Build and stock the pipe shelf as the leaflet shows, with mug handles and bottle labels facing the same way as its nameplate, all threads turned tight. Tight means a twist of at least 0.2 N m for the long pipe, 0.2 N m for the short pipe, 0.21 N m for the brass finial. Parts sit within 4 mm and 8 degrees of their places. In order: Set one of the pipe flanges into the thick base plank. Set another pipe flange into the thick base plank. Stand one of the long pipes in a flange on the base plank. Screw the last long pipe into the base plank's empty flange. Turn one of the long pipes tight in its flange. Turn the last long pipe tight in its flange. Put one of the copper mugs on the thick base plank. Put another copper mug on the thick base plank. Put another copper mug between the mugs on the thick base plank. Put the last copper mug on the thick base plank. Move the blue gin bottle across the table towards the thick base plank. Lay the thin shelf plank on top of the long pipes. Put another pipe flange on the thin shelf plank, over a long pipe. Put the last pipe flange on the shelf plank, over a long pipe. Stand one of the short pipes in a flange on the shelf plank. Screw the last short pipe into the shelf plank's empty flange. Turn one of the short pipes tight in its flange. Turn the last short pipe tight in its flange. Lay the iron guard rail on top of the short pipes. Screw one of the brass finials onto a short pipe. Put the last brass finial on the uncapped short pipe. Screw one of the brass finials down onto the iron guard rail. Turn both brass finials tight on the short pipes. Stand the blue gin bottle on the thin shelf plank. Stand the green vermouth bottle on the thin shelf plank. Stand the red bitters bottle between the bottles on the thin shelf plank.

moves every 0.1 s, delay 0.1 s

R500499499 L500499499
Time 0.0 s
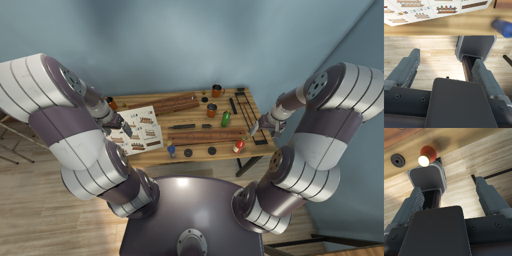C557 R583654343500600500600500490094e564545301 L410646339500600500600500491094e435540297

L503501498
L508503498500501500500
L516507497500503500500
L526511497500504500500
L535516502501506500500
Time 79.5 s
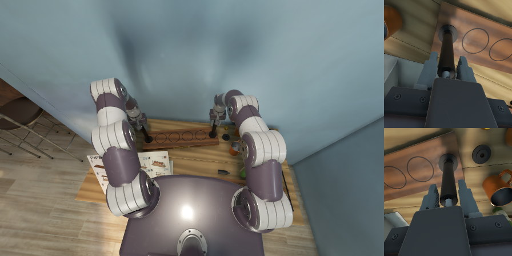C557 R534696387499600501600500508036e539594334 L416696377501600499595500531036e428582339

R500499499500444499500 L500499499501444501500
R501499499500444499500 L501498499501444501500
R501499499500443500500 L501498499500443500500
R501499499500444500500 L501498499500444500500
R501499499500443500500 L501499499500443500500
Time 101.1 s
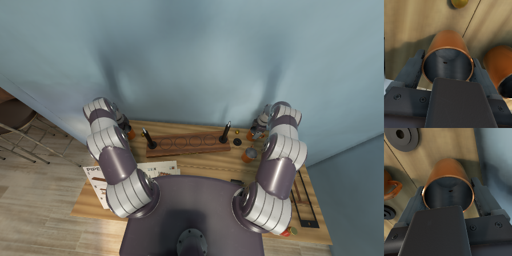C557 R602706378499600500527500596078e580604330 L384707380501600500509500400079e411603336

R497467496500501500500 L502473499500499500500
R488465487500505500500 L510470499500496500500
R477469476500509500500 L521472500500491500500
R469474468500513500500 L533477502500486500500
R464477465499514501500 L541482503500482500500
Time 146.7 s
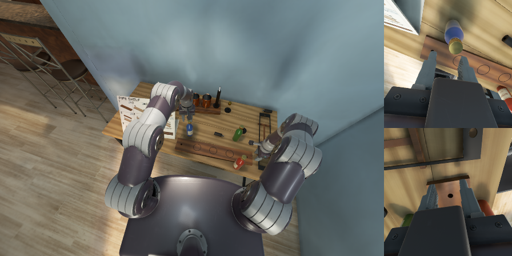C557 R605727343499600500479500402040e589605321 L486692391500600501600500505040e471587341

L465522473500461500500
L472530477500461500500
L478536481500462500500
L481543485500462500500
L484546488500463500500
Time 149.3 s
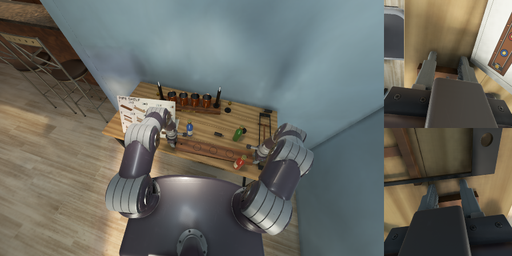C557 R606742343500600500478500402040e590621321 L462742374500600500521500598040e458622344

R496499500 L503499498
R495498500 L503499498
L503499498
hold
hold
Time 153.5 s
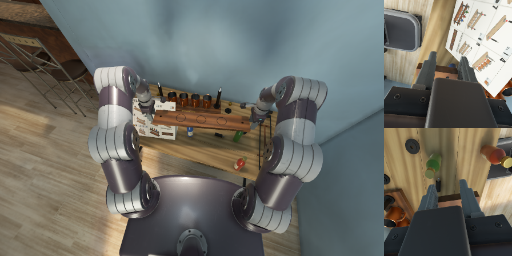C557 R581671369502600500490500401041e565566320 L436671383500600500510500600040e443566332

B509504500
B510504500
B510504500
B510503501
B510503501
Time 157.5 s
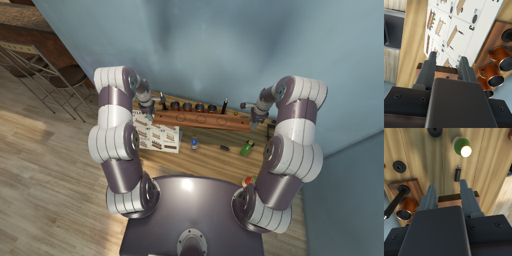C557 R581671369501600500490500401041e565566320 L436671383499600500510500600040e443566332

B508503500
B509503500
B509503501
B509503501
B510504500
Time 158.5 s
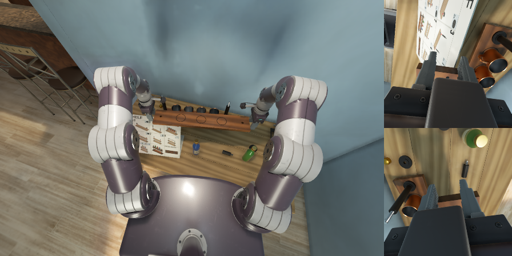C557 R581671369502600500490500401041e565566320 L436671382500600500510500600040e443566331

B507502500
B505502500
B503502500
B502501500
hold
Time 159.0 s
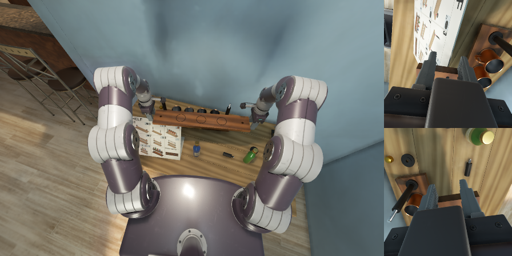C557 R581671369502600500490500401041e565566320 L436671382499600500510500600040e443566331

B501500500
B502501500
B504502500
B505502500
B506502500
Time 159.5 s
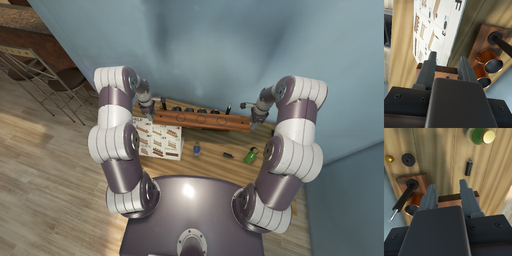C557 R581671369501600500490500401041e565566321 L436671383499600500510500600040e443566332

B507503500
B508503500
B509503501
B510504501
B510504500
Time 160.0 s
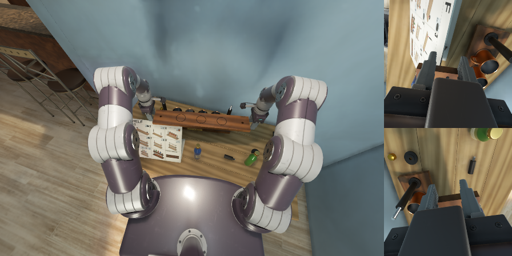C557 R581671369502600500490500401041e565566320 L436671383500600500510500600040e443566332

B510504500
B510504500
B510503500
B509503500
B508503500
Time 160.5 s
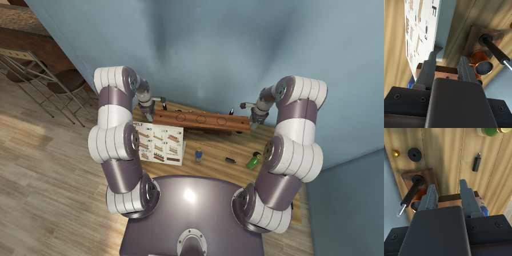C557 R582671369502600500490500401041e565566320 L436671382500600500510500600040e443566331

B507503500
B506502500
B504502500
B503501500
hold
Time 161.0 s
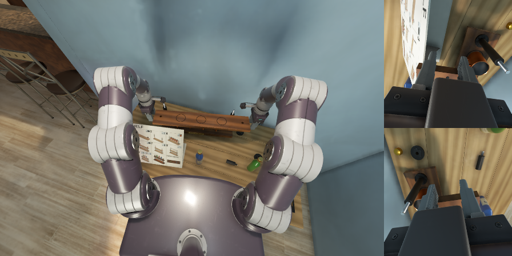C557 R581671369502600500490500401041e565566320 L436671382500600500510500600040e443566331

hold
B501501500
B503501500
B505502500
B506502500
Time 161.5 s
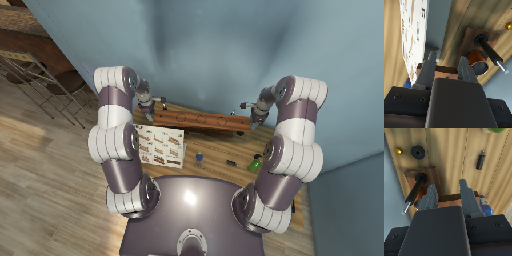C557 R581671369502600500490500401041e565566321 L436671383499600500510500600040e443566332

B507503500
B508503501
B508503501
B509503500
B510504500
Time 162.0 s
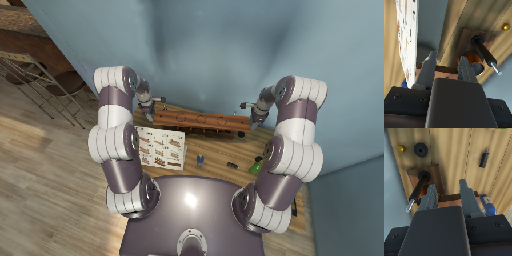C557 R581671369502600500490500401041e565566320 L436671382500600500510500600040e443566331

B510504500
B510504500
B510504500
B509503500
B508503500
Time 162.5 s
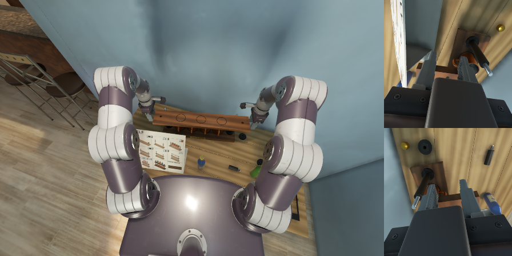C557 R581671369502600500490500401041e565566320 L436671382500600500510500600040e443566331

B507503500
B506503500
B505502500
B504501500
hold
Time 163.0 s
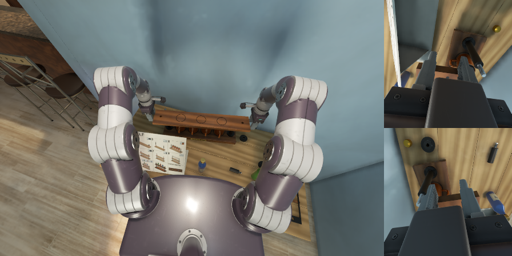C557 R581671369502600500490500401041e565566320 L436671382500600500510500600040e443566331

hold
B502501500
B503501500
B504502500
B506502500
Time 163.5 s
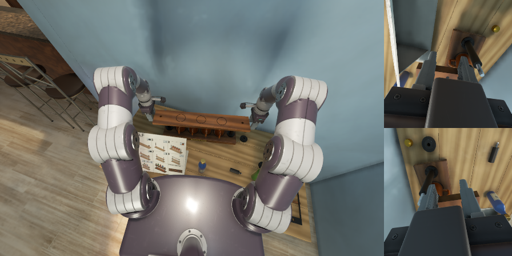C557 R581671369502600500490500401041e565566321 L436671383499600500510500600040e443566332

B508503500
B508503501
B509503501
B510503500
B510504500
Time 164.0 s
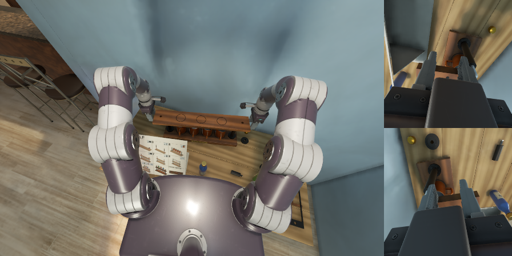C557 R581671369502600500490500401041e565566320 L436671383500600500510500600040e443566331

B509504500
B509504500
B508503500
B507503500
B506502500
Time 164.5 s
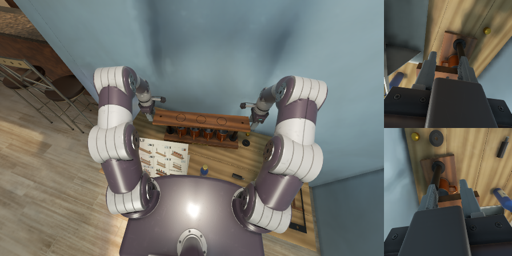C557 R581671369502600500490500401041e565566320 L436671382500600500510500600040e443566331

B505502500
hold
hold
hold
hold
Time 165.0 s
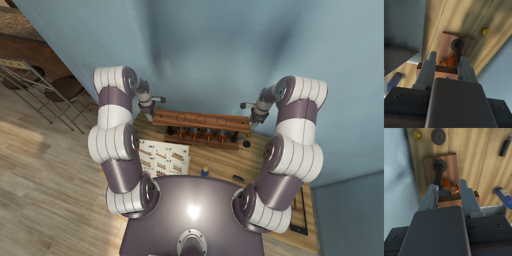C557 R581671369502600500490500401041e565566319 L436671382500600500510500600040e443566331

hold
hold
R494499502 L508499502
R495499505 L510499506
R497499509500502502500 L513499513500501499500
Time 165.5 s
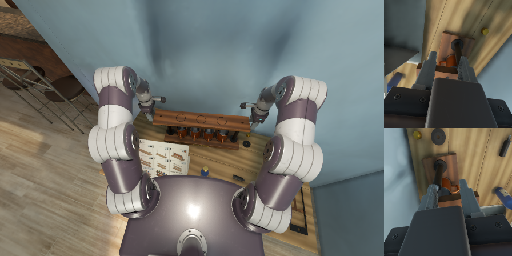C557 R582671369502600500490500401041e565566320 L436671383499600500510500600040e443566332

R500500513 L516499520499502499500
R501501517500503501500 L518502526500502498500
R501504517 L518505526500502498500
R498510511 L514510517
R495513505501501502500 L511514506
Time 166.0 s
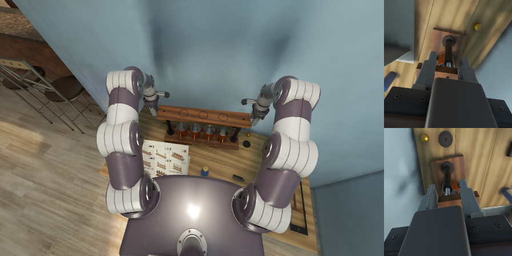C557 R585672376502600500487500401041e567572324 L440672394499600499513501599040e445574338

R493512501 L509512499
R493508499 L508508497
R492503499
L507500498500500498500
R492499500
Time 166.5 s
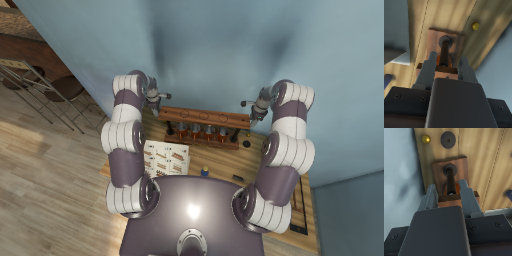C557 R586678378502600500486500401041e568576326 L441678397499600500513500599040e446579340

hold
hold
R492500499 L508500496
R492502499500500502500 L509502495
R492504500 L509503496
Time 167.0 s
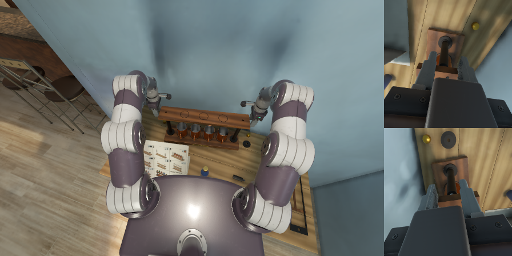C557 R586678378502600500487501401041e568576326 L441679396499600500513500599040e446579340

R492504500 L509504497
R492504499 L508504498
R491503499 L508503497
L508501497
hold
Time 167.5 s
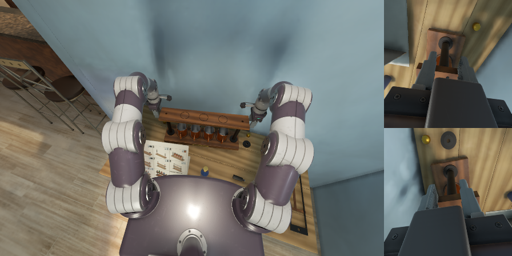C557 R586681378502600500487500401041e568578327 L441681396499600500513500599040e446581341

R492499499
hold
hold
R491501500 L508501498
R491505500 L508505497
R491512499 L508512497
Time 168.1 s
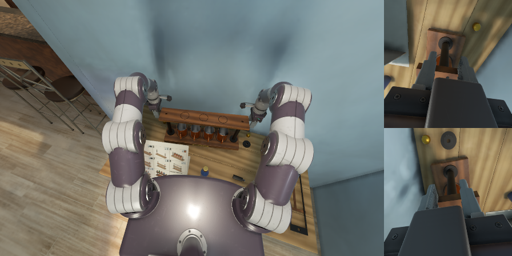C557 R586681378502600500487500401041e568579327 L441682396499600500513500599040e446581341

R492517499 L508517497
R492516499 L509517497
R492514499 L508513497
R491510499 L508509497
R491506499 L508506497
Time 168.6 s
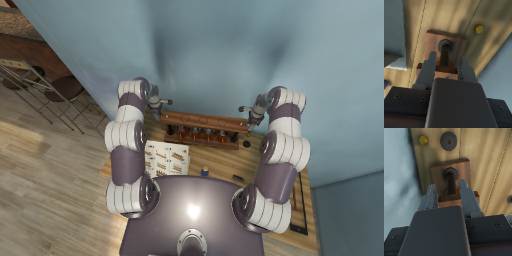C557 R586690378502600500487500401041e569584329 L441690396499600500513500599040e446587343

R491502499 L508503497
hold
hold
R492501499
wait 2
R497501498 L503500498
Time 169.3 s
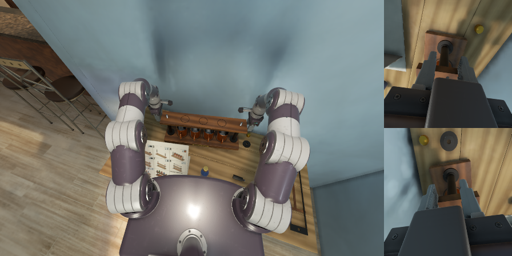C557 R586691378502600501487501401041e569585330 L441691397499600500513500599040e446588344

R501501498 L498500498
R503500498 L497496498
R502497498 L497490499
R501492498 L498480499
R500489498 L499472498
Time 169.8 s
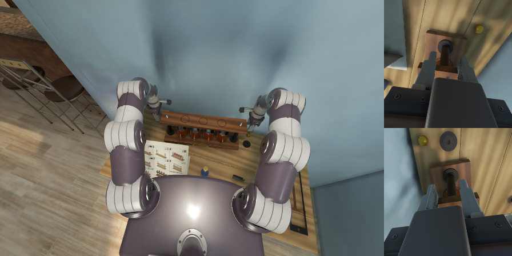C557 R587690378500600500486500401040e570586329 L440689396500600500513500599040e445587343

R501485498 L503467495
R501482499 L510466490500500500507
R501481499 L521468483499501500500
R501481499 L528473479499501499524
R501484499 L528478479499501499500
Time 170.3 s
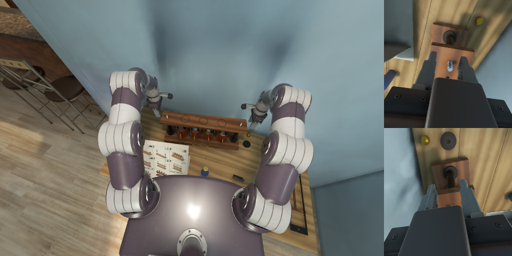C557 R587682378500600500486500401040e570580328 L446673392501600500514500599040e447574338

R501487499 L524482482499501499538
R500492499 L516488487
R500494499 L509492492
L504496496
hold
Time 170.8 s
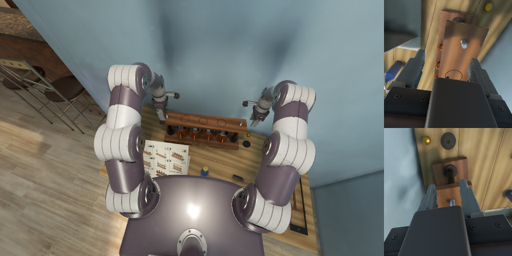C557 R588678378500600500486500401040e569577326 L455666385501600499515500599078e453565332

hold
hold
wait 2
B501497494
B502491482
B504484469
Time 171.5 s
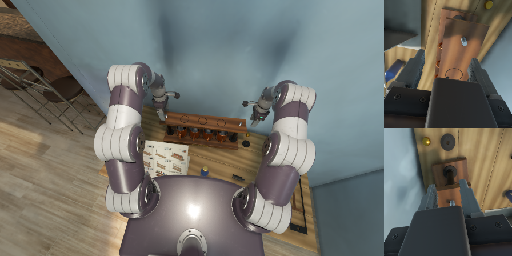C557 R588677378501600500486500401040e570577327 L456666385502600499515501599078e453565331

B505477457
B506471446
B506467437
B506463429
B507460424
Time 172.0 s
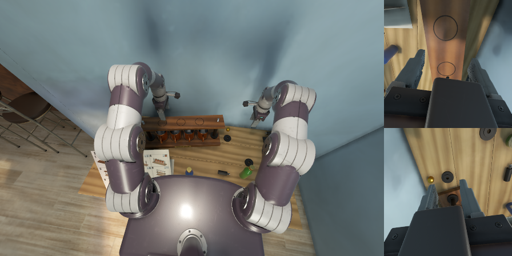C557 R588678378500600500486500401040e566577327 L456666385502600499515501599078e449565329

B507459422
B507458420
B507459422
B507462427
B507464432
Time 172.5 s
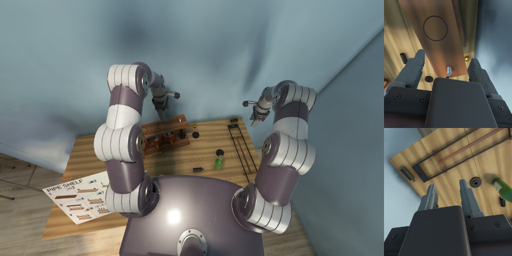C557 R588678377500600500486500401040e565577327 L455666385501600499515501599078e448565329

B506469441
B505474450
B504480461
B503486473
B501493487
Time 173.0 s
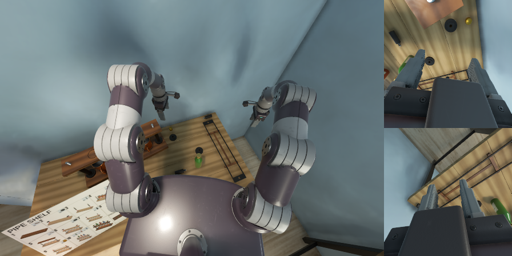C557 R587678378500600500486500401040e567577327 L455665385501600499515501599078e450564331

L497500499
hold
hold
hold
hold
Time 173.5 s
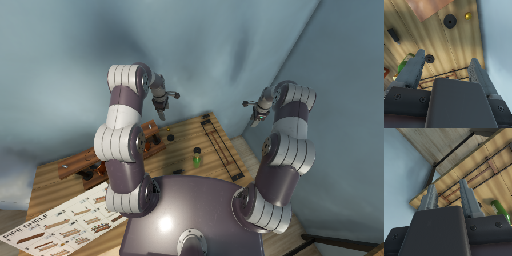C557 R588677378500600500486500401040e570577326 L456666385502600499515501599078e454565331

R496502498500499500500 L501502499
R488505496500497500500 L499505499
R477511494500495500500 L498511499
R467516492500493500504 L498516499
R458521490500491500500 L499524499
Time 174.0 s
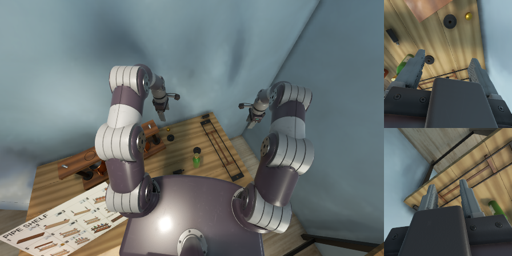C557 R581681376500600500492500400043e567577327 L455669385502600499515501599078e453566332

R454523489500490500505 L499529500
R451525488500490500500 L499533500
R450526488500489501505 L499536500501499501500
R450526488500489501500 L499538499
R451526488500489501505 L499538499
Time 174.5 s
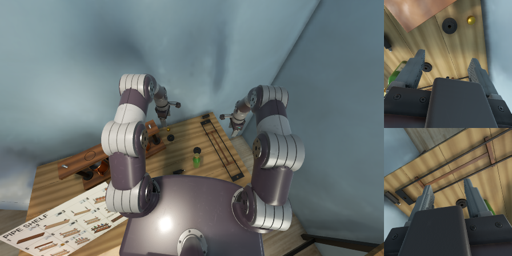C557 R557695371501600500510499401054e554580330 L455686386501600499514501599078e453576338

R451526488501489501500 L499537500
R450527488501489501504 L499538500
R450526488500489501500 L499538500
R450526488500489501505 L499537500
R451526488500490501500 L500534500
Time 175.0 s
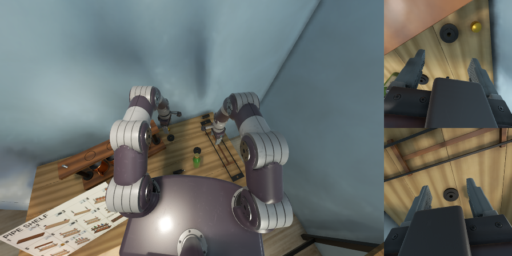C557 R531709365500600500530499405069e538589332 L455707386501600499514501599078e453592344

R452526488500490501505 L500531499502500501500
R457523490501490501500 L500525499
R464519491501492501505 L500520500
R474513493500494501500 L500513500
R484508496500496501500 L500507499
